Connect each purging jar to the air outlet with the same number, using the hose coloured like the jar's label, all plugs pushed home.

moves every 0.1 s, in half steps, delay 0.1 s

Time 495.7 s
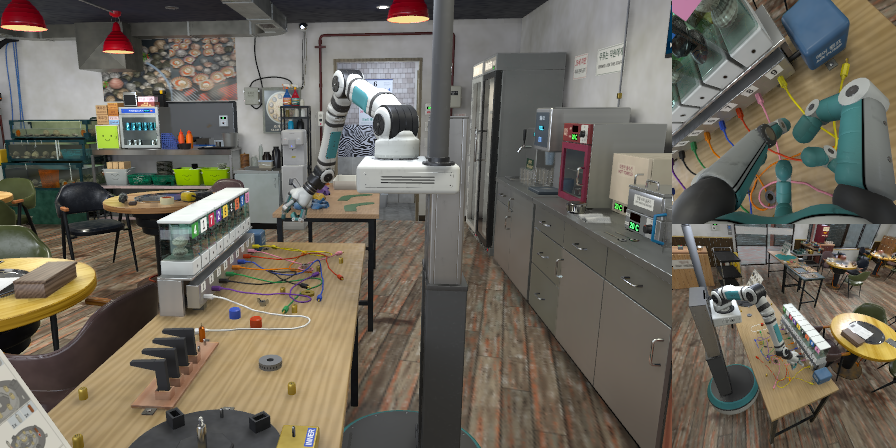C512 R445607786433574506574567494021t500498647i525492610m516522608r484522608l475492609e511476731

Rt500482503i492503502l508502502
Rt500482502i492503502l508502502
Rt500482501i492503501l508503501
Rt500485500i492503501l508503501
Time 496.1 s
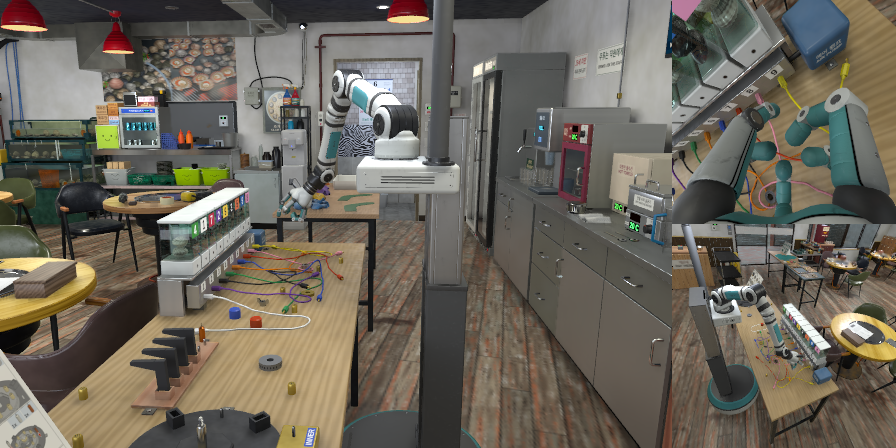C512 R445607786433574506574567494037t500475653i515495614m516522608r484522608l485495613e511476731

Rt500493499i493502502l507502501
Rt500500498i495501503l505501503
Rt500505497i498500504l502501504
Rt500506497i499500505l501500505
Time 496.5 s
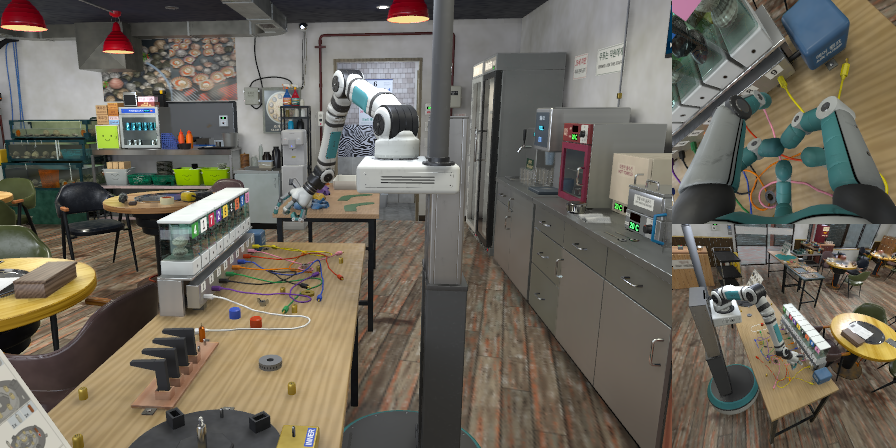C512 R445607786433574506574567494045t500463652i508498617m516522608r484522608l492498616e511476731

Rt500506496i500500505l501500505
Rt500506496i500499505l500500505
Rt500505497i501499506l499500506
Rt500503498i502499506l498499506 B499496500
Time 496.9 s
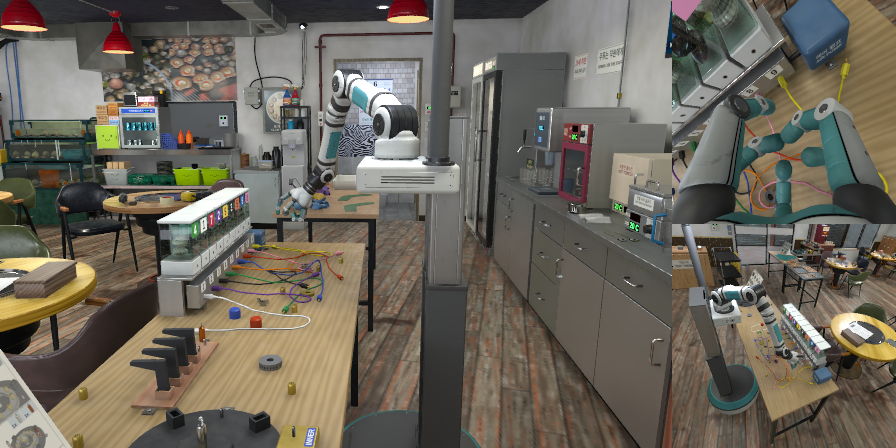C512 R445607786433574506574567494039t500472647i508498625m516522608r484522608l493498624e511476731

Rt500501499i502499506l498499506 B499490500
Ri503499506l497499506 B498483500
Ri503499506l497499506 B496476500
Ri504499506l497499506 B495469500
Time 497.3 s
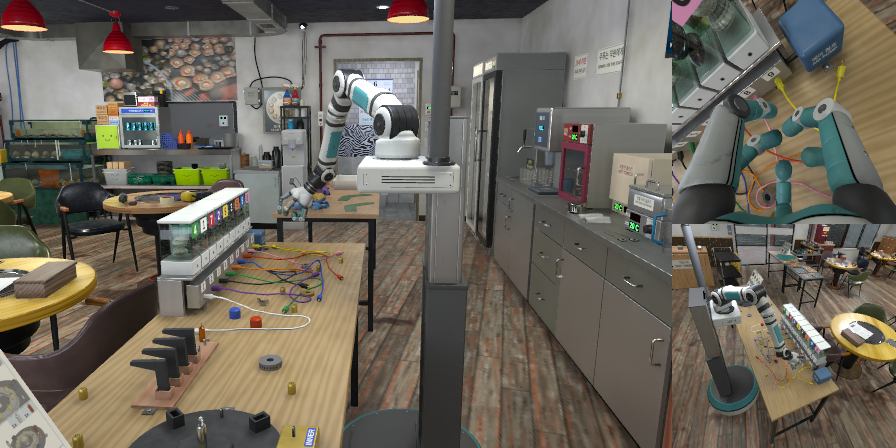C512 R446607789433574506574567494038t500473645i511496632m516522608r484522608l490497630e512476735

Ri504499506l496499506 B495463500
Ri504499505l496499506 B494458500
Ri504499505l495499505 B493454500
Ri505498505l495498505 B493450500
